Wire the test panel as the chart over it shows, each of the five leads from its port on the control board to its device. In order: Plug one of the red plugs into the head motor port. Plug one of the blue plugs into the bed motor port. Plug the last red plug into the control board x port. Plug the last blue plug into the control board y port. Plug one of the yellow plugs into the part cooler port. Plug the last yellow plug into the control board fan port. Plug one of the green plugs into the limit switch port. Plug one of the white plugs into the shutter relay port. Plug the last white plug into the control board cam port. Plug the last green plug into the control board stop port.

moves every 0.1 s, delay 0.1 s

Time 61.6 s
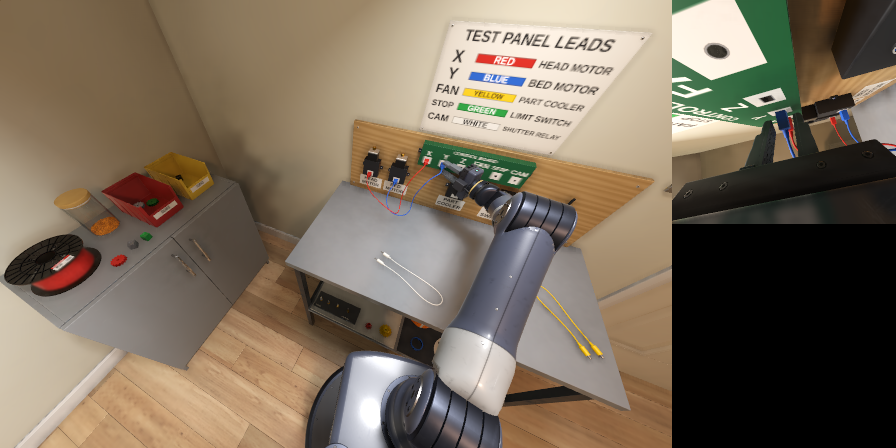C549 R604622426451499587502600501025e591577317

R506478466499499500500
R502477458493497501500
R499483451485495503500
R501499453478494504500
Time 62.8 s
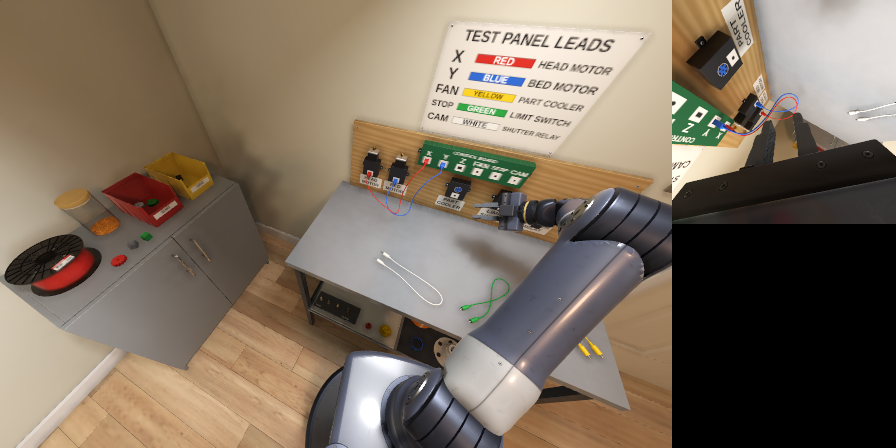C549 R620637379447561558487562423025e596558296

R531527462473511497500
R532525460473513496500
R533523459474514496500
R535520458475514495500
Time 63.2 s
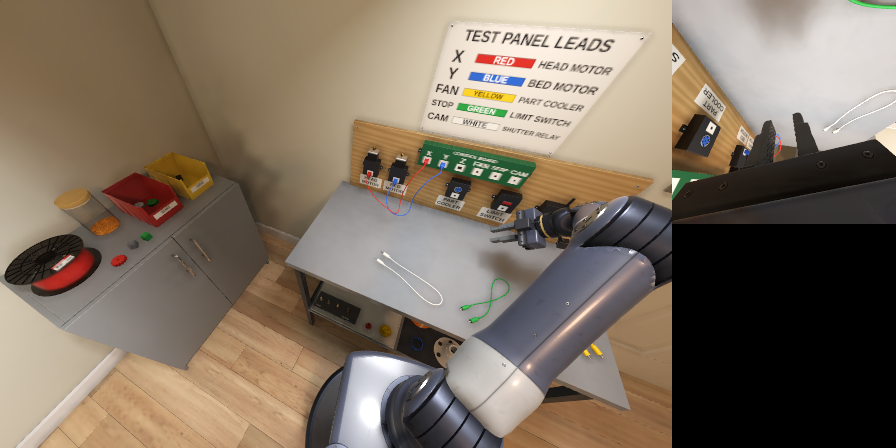C549 R634648362457582538473528408025e600560294

R535519457475515494500
R536517456476516493500
R535514457477517492500
R535512456478517491500
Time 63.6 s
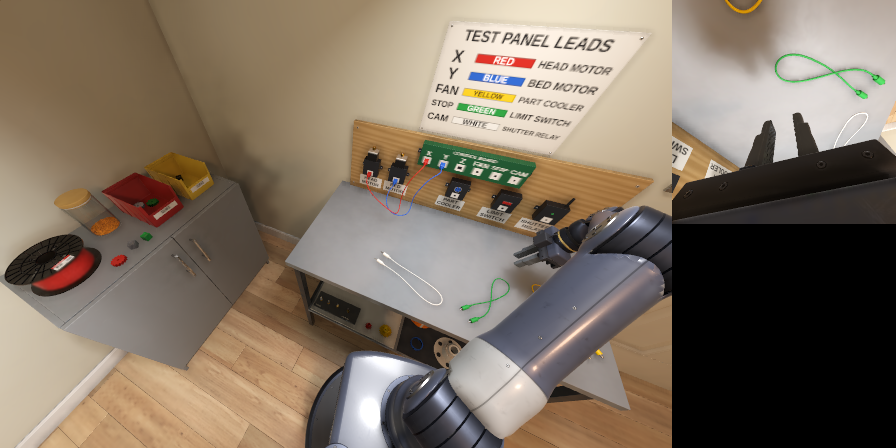C549 R650656343471595514452498412025e604563292

R536510455479517489500
R536508455480518488500
R536506454480518487500
R536504453480518487500
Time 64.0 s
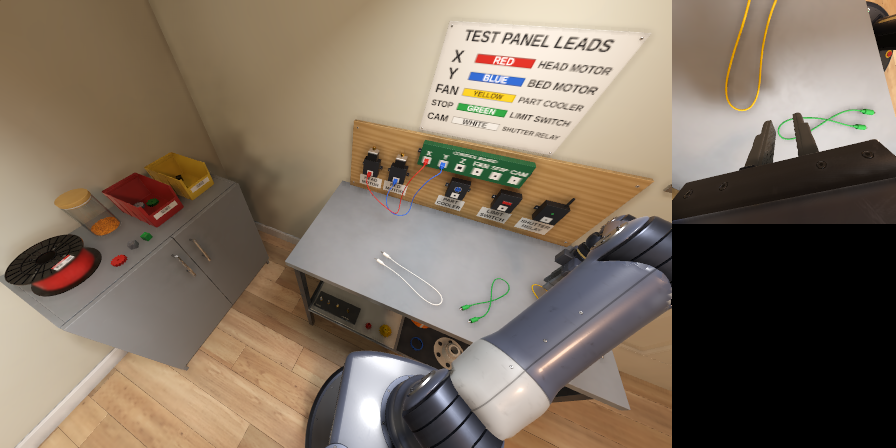C549 R665661323486598489429482432025e608566289

R534501455481518486500
R534500454481518484500
R533499455482517483500
R532503456484517482500
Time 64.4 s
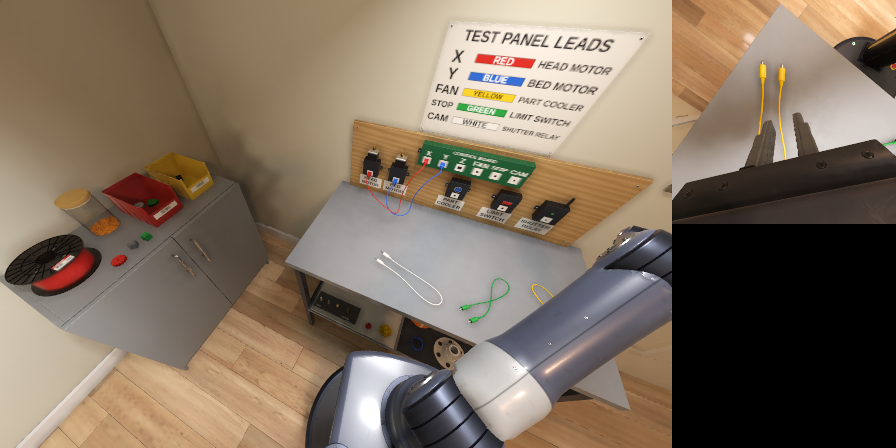C549 R680661303500593463410484460025e612570287

R531510457485516482500
R522517468488511486500
R511521483493506492500
R503516494497502496500
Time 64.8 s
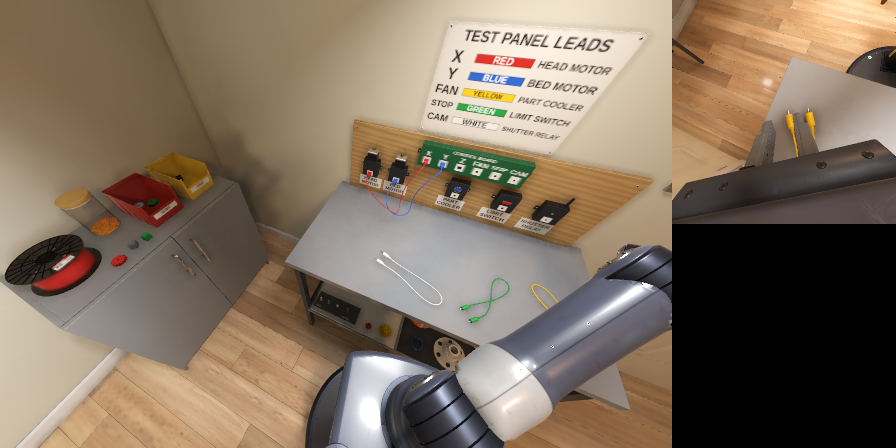C549 R691666287509583445402499481025e618577286

hold
R499501500
hold
hold
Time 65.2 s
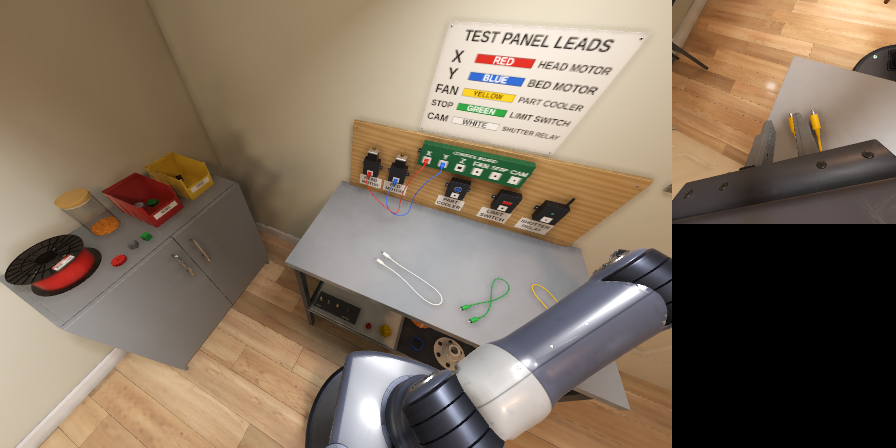C549 R692669286511582444402500482025e619580286

R498508499
R495519498500501500500
R495524498
R496521498
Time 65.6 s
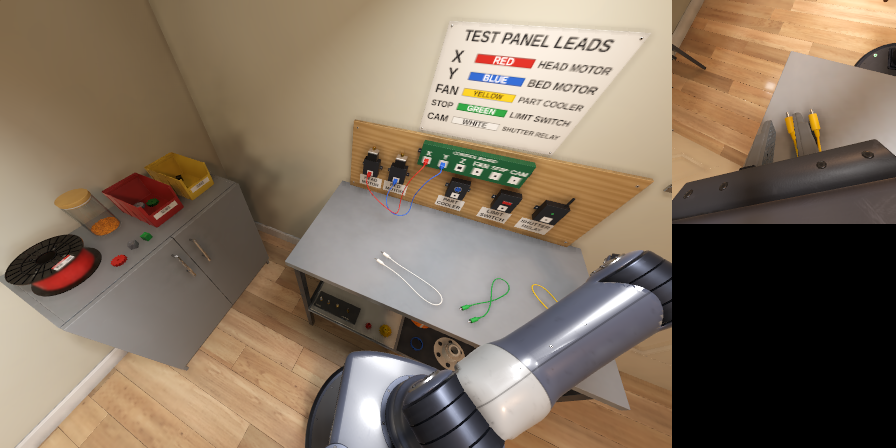C549 R691675286510582444402500483025e620582287

R497517499
R498514499
R499509500500500500500
hold
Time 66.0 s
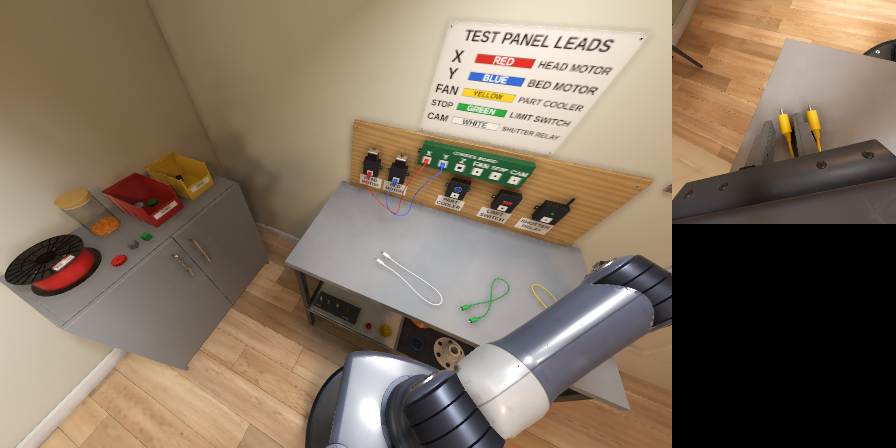C549 R690683285510582444402500483025e621586288

hold
R500500499500500500474
hold
R499500499
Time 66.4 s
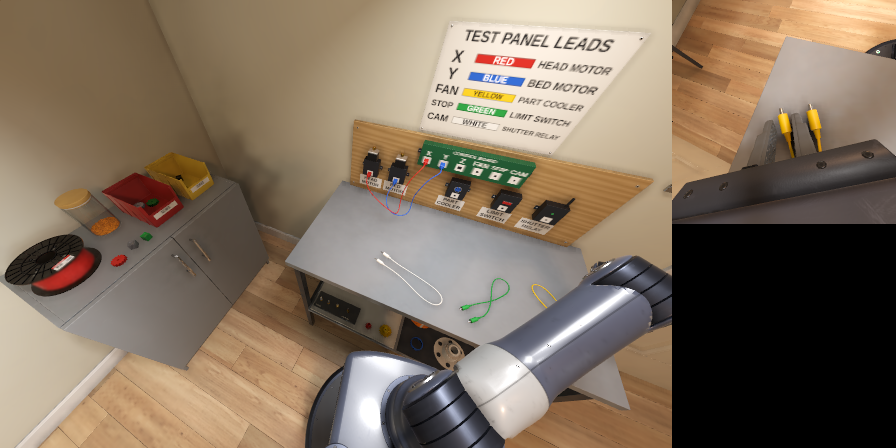C549 R690683286510582443402500483017e621587288

hold
hold
hold
R499487500
R500472501
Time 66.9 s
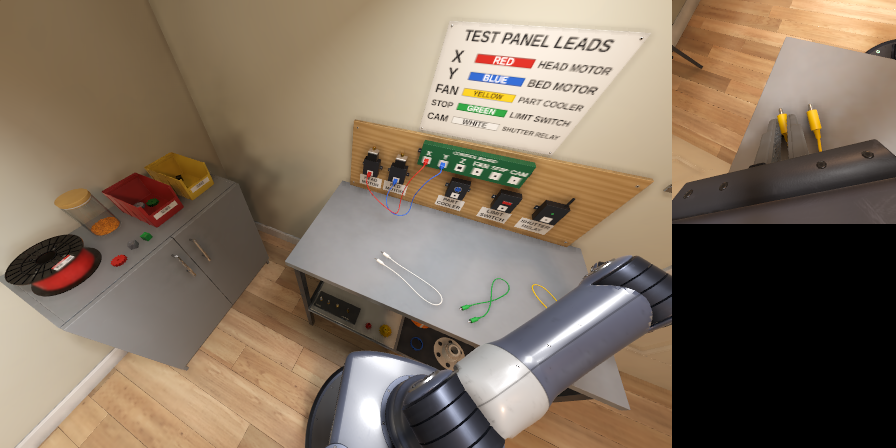C549 R690683285510582443402500483011e621587288

R499463507502496501500
R496464515503491503500
R493473530504484505500
R491484542506478507500
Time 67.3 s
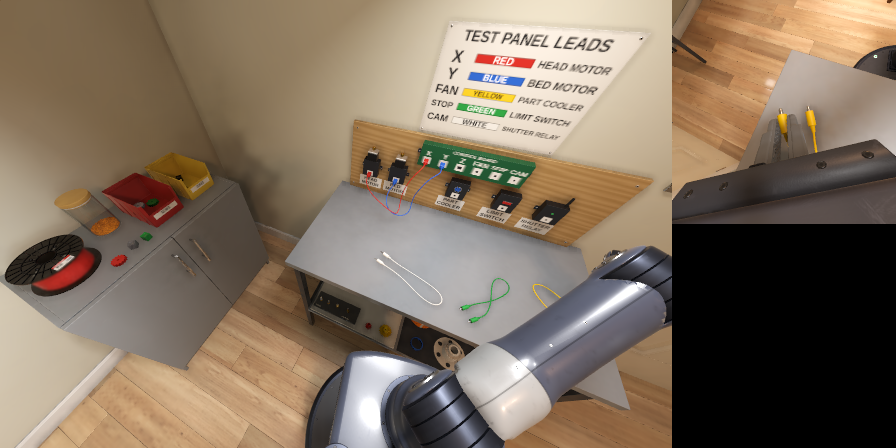C549 R690670289512583446403499476011e617578287

R488493548506474507500
R486496550507473507500
R484497551507473506500
R483497549506473505500
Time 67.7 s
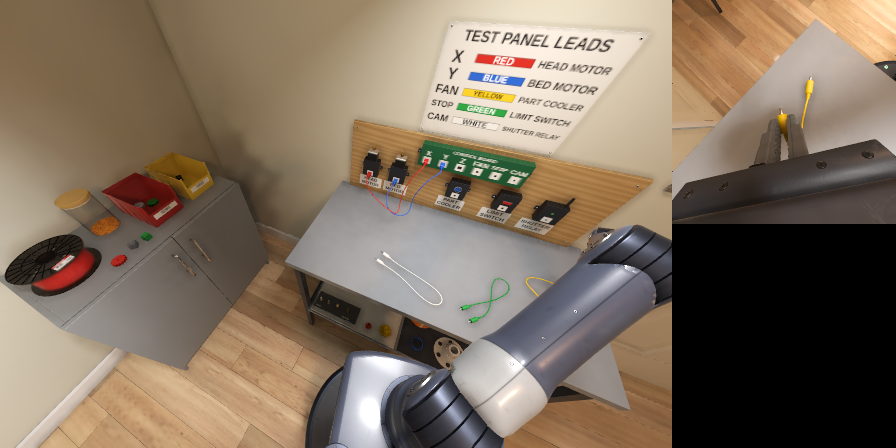C549 R685665309521589459419493442011e611572292

R480496549506472505500
R479495549505472504500
R477493548505472503500
R475493548505472502500
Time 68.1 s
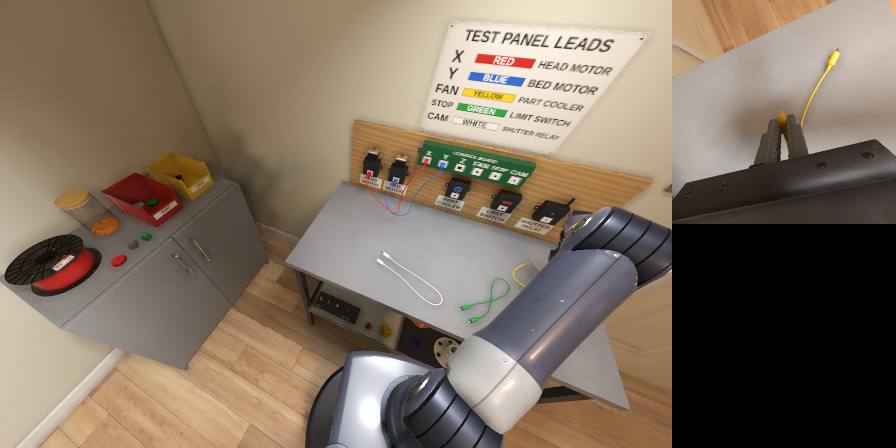C549 R678664331528593477449494414011e604568298

R473492546505473501500
R471491547505472501500
R469490545505472500500
R468489544505472499500
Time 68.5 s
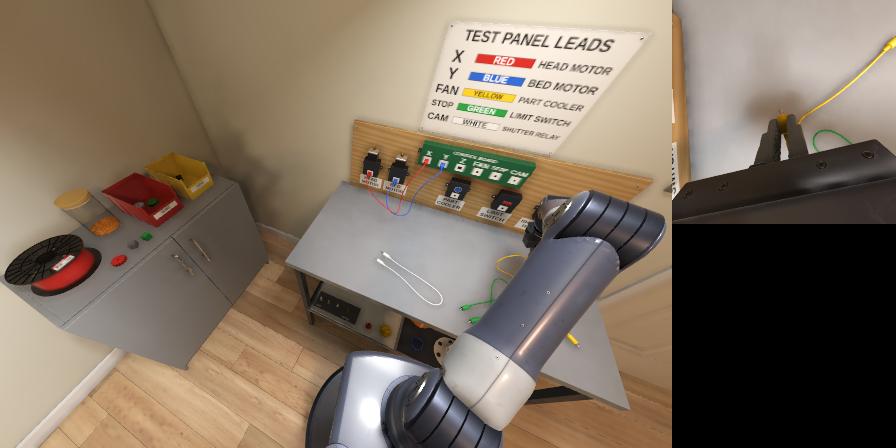C549 R667661352532595496490499401011e596563302

R466488544505472498500
R465487542505472497500
R462486541505472496500
R461485540505472496500
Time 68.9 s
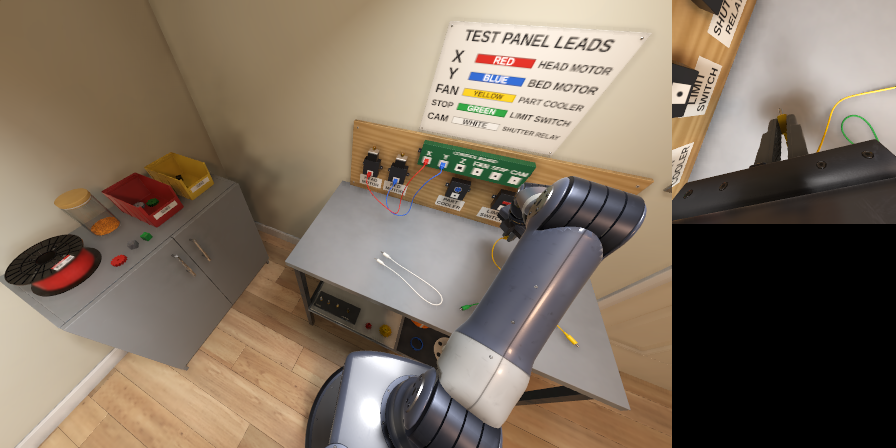C549 R652656372532593516532505405011e588559304

R460484539505473495500
R458483539505473493500
R459483538505473492500
R462482539505475492500
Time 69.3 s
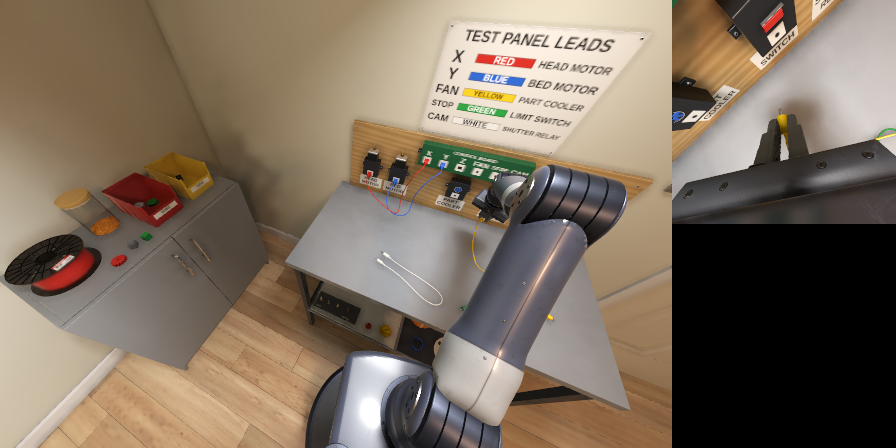C549 R635649389530589535567506426011e579555306

R470484537505479493500
R479488534504484495500
R490492529503490497500
R497495523502494498500
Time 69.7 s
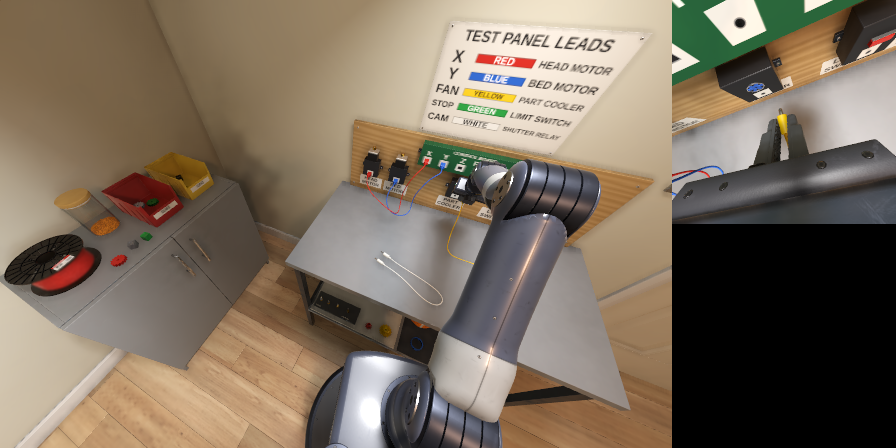C549 R622643406526583549588501452011e574555310

R501497512
R500498503
R500499499
hold
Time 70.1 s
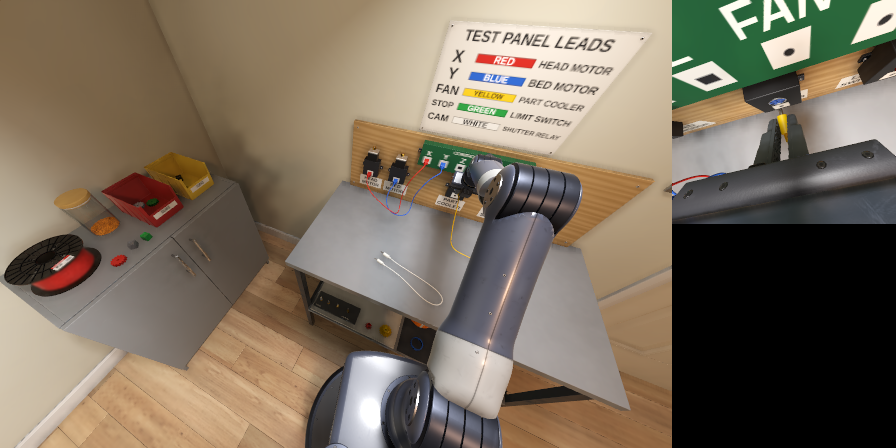C549 R622642413525582552590500457011e574559312

hold
hold
hold
R501499499
hold
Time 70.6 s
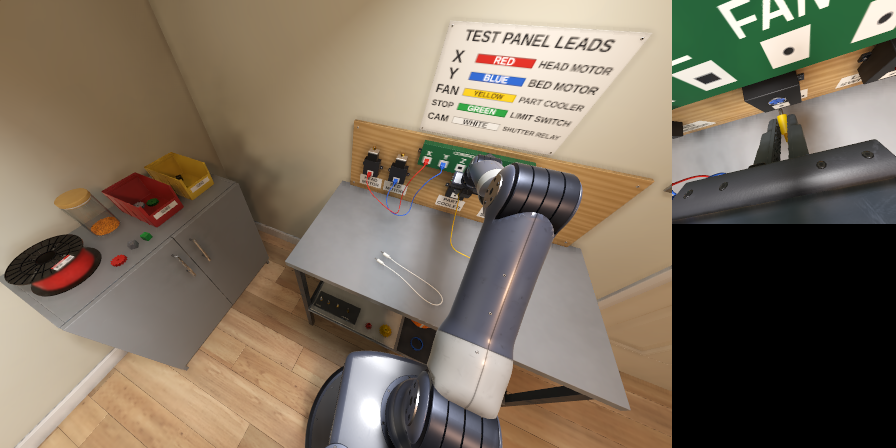C549 R622642413525582552590500457011e574559312

hold
hold
hold
hold
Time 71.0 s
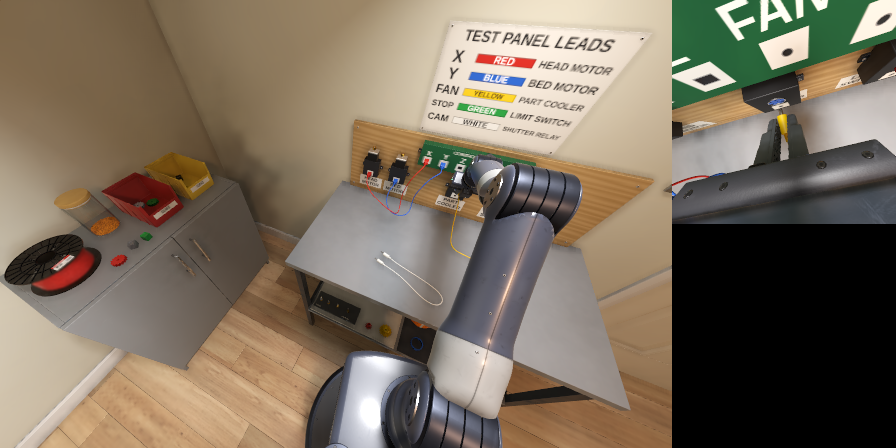C549 R622642413525582552590500457011e574559313

hold
hold
hold
R499508499499500500500
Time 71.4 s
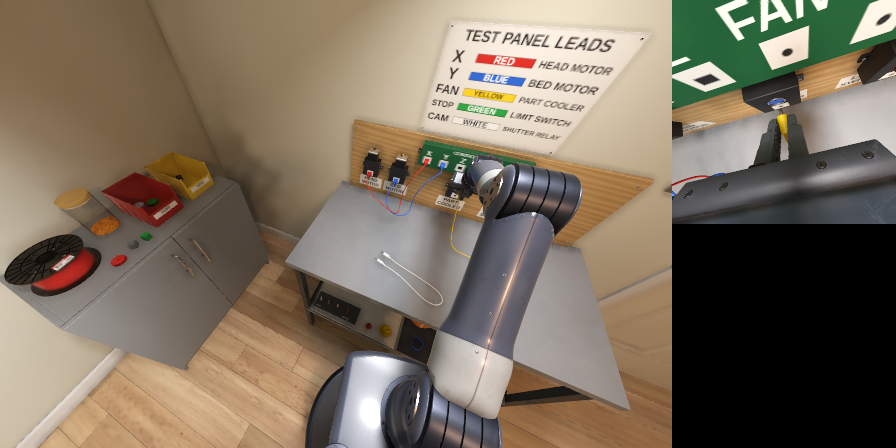C549 R622642413525582552590500457011e574559313

R499517500498500500500
R498522501498500501500
R498522501498500501500
R500515502
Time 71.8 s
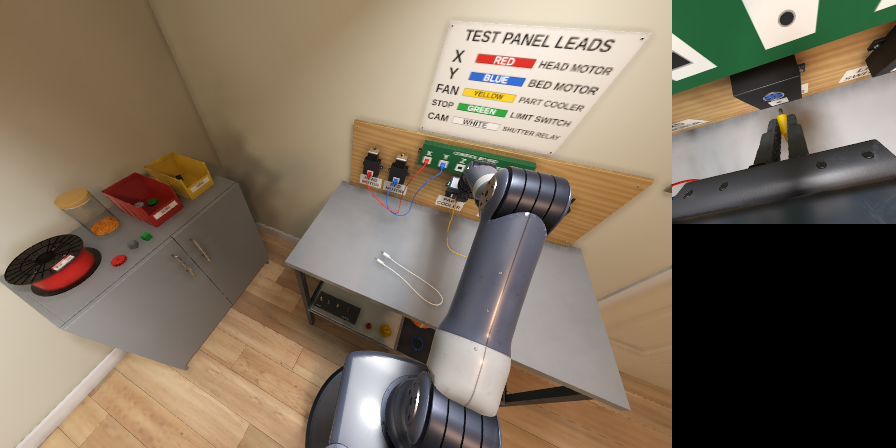C549 R621649413524584549590500456011e575562315

R501507503
R502501504
R502500504
R503499505
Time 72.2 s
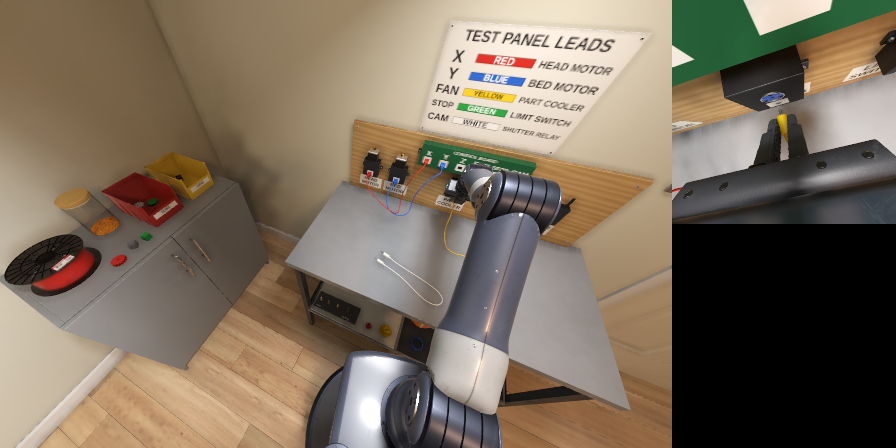C549 R622653415524584549590500457011e576565317

R503499505
R503498505
R503499505
R504499508
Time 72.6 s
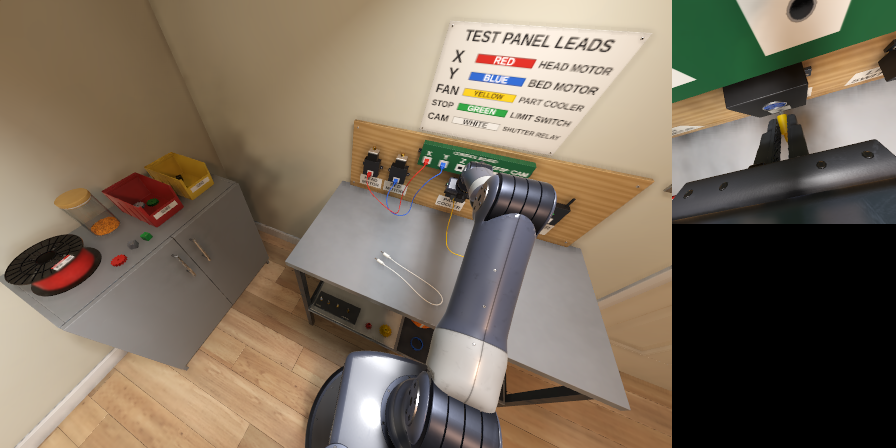C549 R623653417523584548590500457011e577568319

R505499510
R505499509
R503499505
R501499502
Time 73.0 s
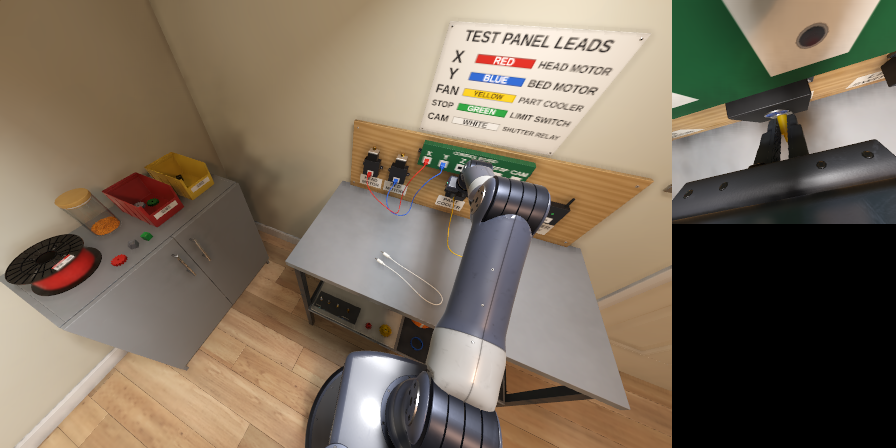C549 R624653419523585547590500457011e578570321

R500499499
R500499498
hold
hold
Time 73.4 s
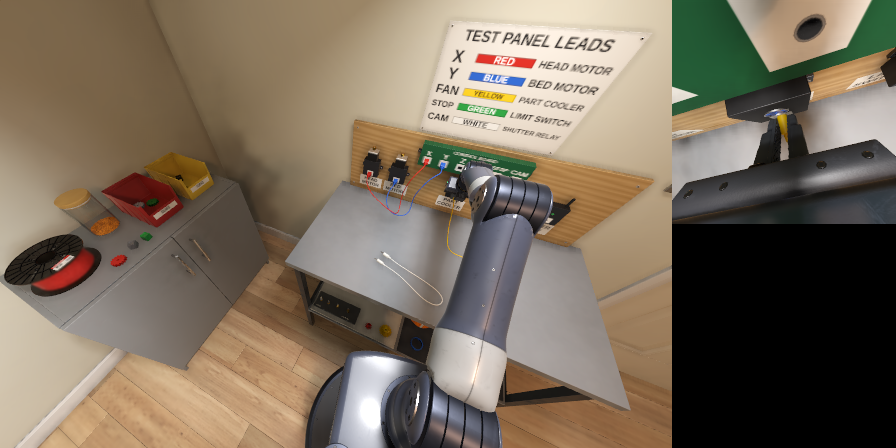C549 R624653419524584549590500457011e577569320

R502499502
R503498505499500500500
R503499506
R504499507
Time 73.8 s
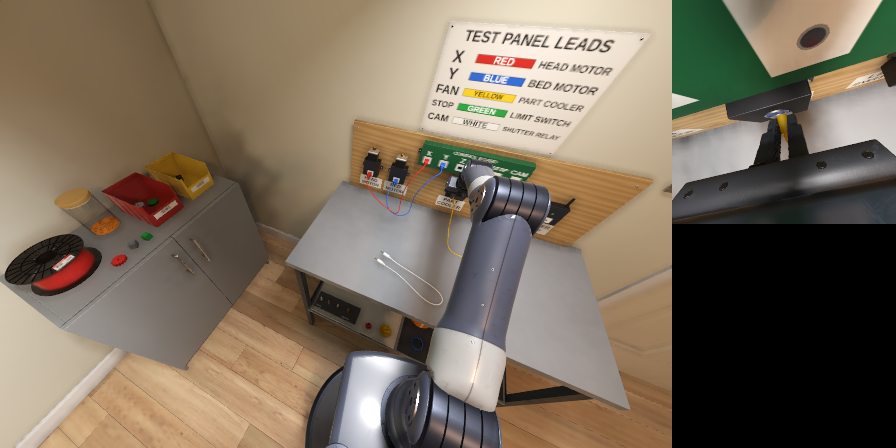C549 R624653419523585547590500457011e578570321

hold
hold
R503499506
R501499501
R499499497
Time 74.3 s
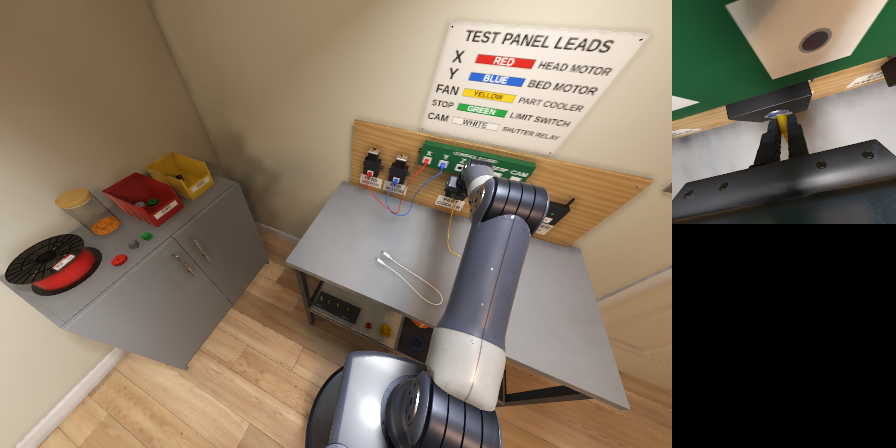C549 R624653419523586547590499457011e578571321

R499499496
hold
hold
R499499497499500500514
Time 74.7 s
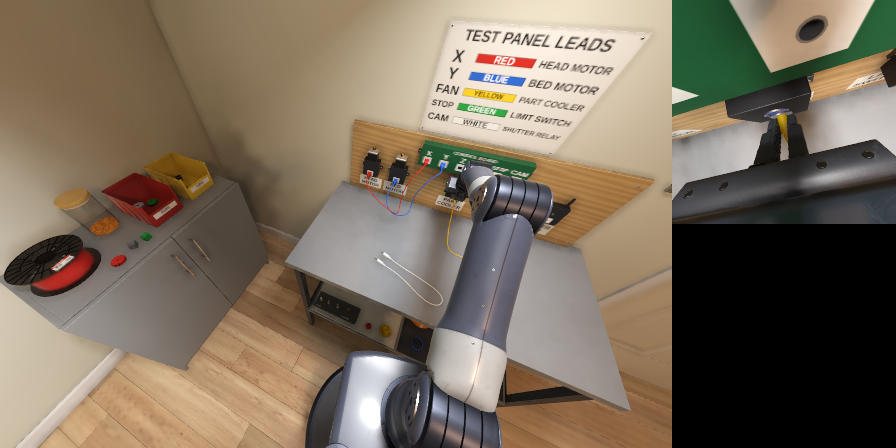C549 R624653418524584548590499457011e577569319

hold
hold
hold
R500497498
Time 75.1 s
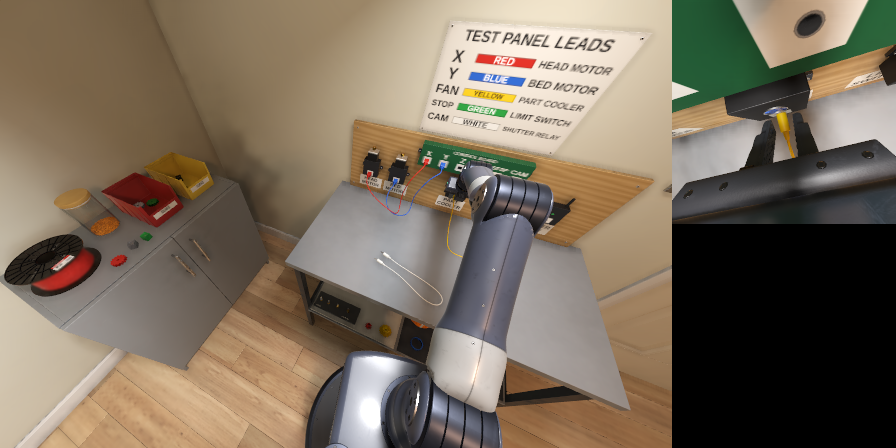C549 R623653418524585548590499457025e577569320

R497489493
R494480485
R491477474500502501500
R491481462499505502500
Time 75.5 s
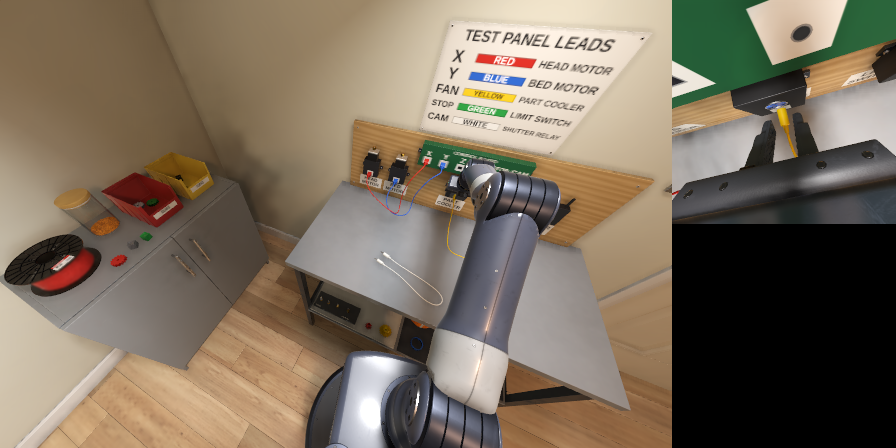C549 R622649415524585548590499457025e576564317

R498489450497514505500
R507498443496522508500
R514503442495527508500
R516505446495529507500
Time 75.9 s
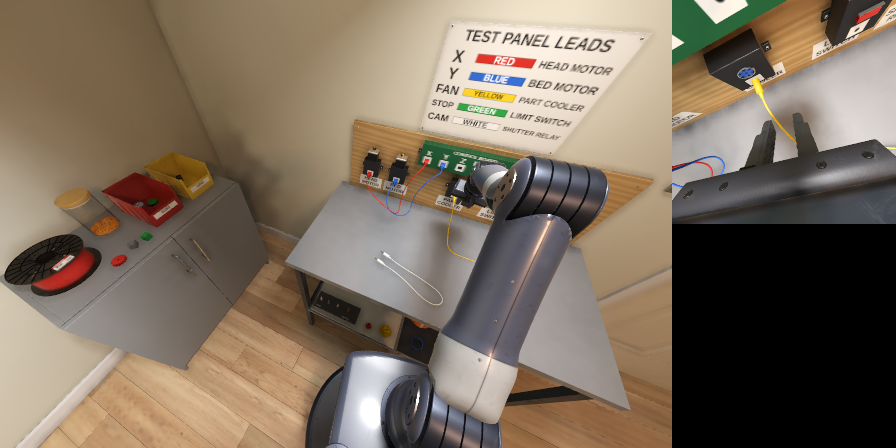C549 R621644396526588541580504440025e573551306

R517505450495530506500
R518504451495530505500
R518503453496530503500
R517502454496530502500
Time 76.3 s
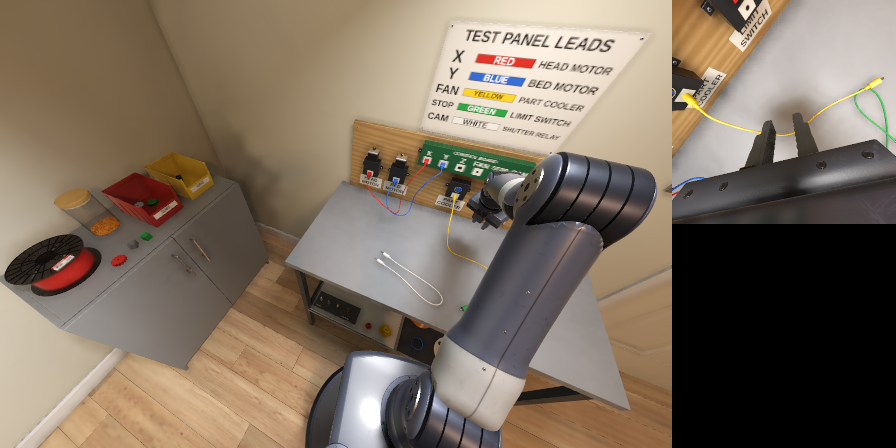C549 R628646374531592522547505412025e573546299

R516501453497530500500
R515500454497529499500
R514498454497529497500
R513497456498528496500
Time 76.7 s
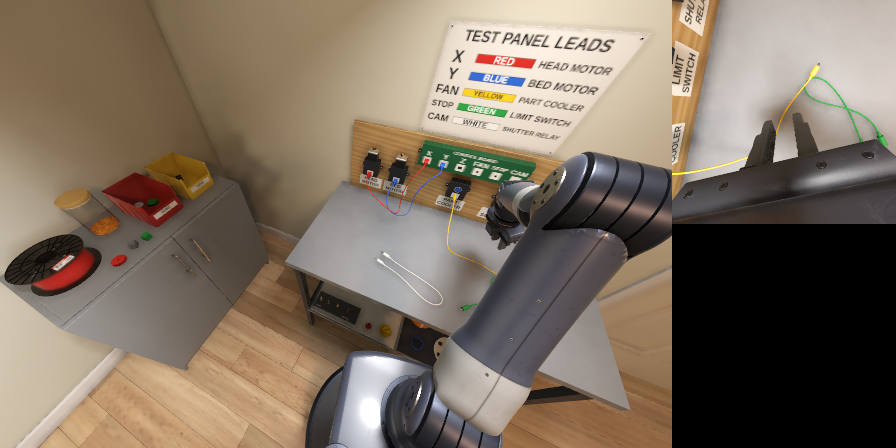C549 R634647354536593503504502400025e575543294

R509497464499523497500
R506497474499517497500
R503498486499509498500
hold
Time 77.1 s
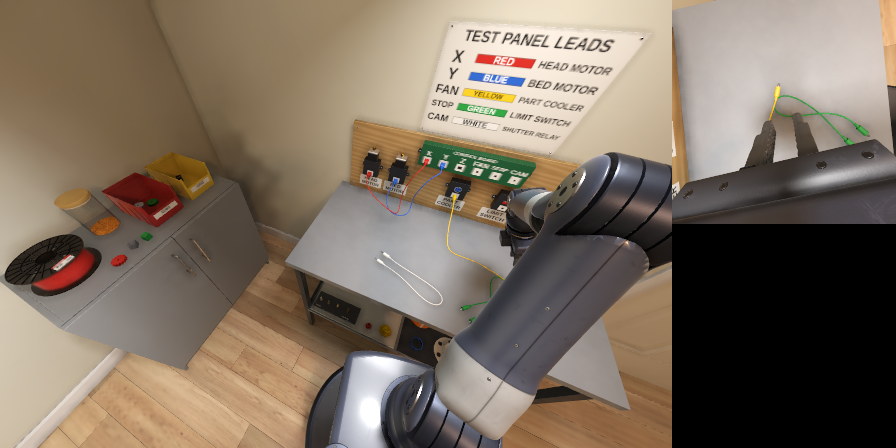C549 R638645338539592489470501404025e575541290

R500500499
hold
hold
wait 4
R507508502499505499500
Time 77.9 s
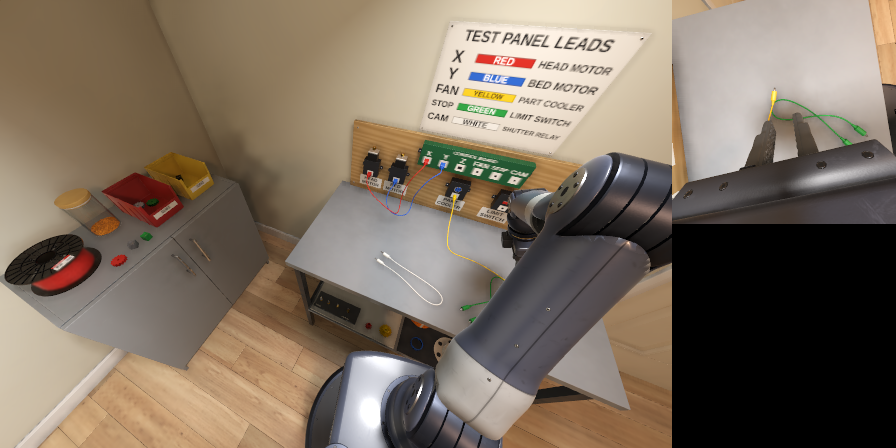C549 R639645337539591487468500405025e575541290

R515517503497510497500
R523527504496514495500
R527533504495517494500
R527536502495518493500
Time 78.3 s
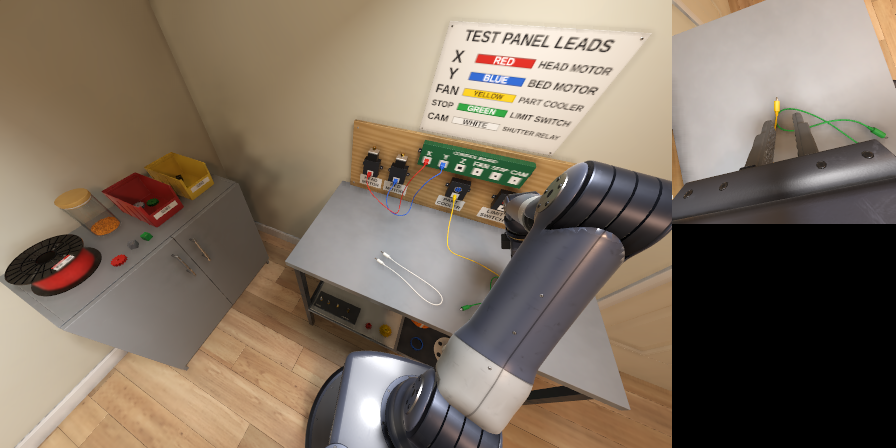C549 R646654339540589477453498412025e581548297

R525535500496517491500
R518526499498512492500
R511518498498508495500
R505508498499504497500
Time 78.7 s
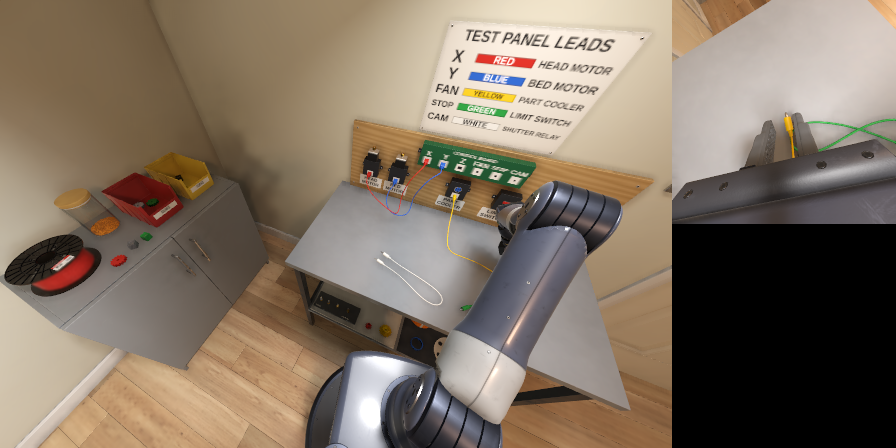C549 R655668339542583463435499424025e590565308

hold
hold
hold
R500511500
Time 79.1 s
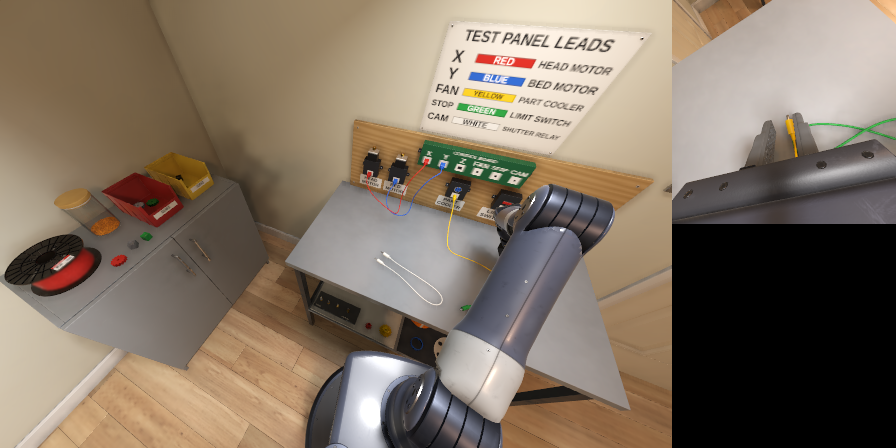C549 R656669339543582461433500426025e591567310

R501522500
R501524500500499501500
R501518500
R500515499
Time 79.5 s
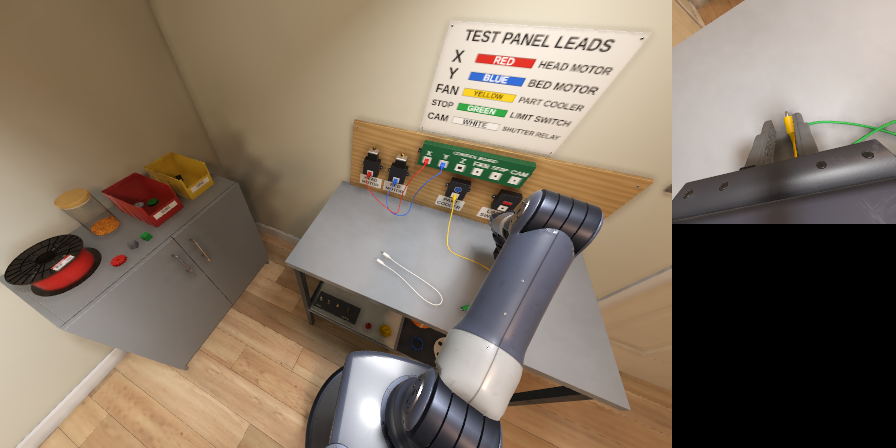C549 R657678339542582461433499425025e593572312

R499513499
R499507499
hold
R500500499
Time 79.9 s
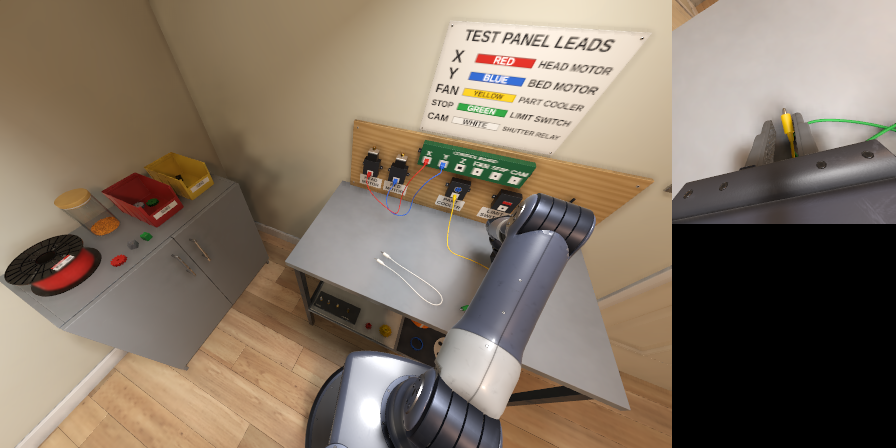C549 R657682339542582461433499425025e594575313

R500500499501500500474
hold
hold
hold
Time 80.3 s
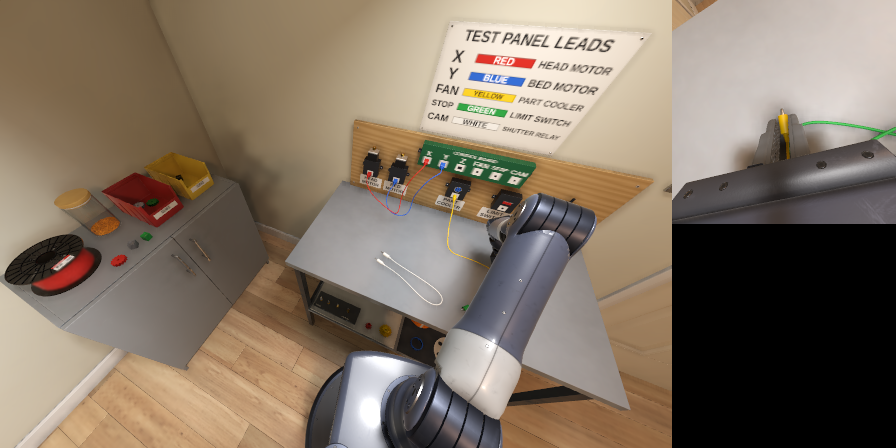C549 R657682339542582462433500425012e594575313

hold
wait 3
R501487500
R501472501
R498462504500497502500
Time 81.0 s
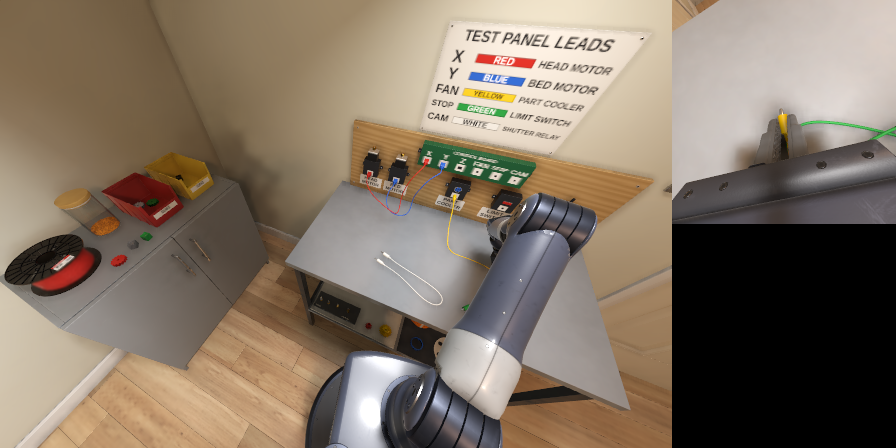C549 R657680339542582462433500425011e594574313

R495460509500493504500
R492464518501486507500
R488468526502479510500
R486474531502475510500
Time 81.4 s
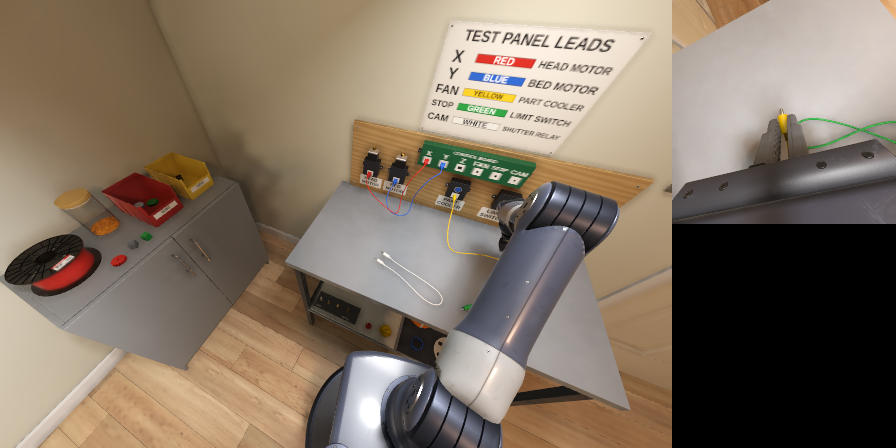C549 R655664344542585468443497418011e589564308

R485477533503473509500
R485478533503473508500
R485477532504473507500
R484476532504472505500
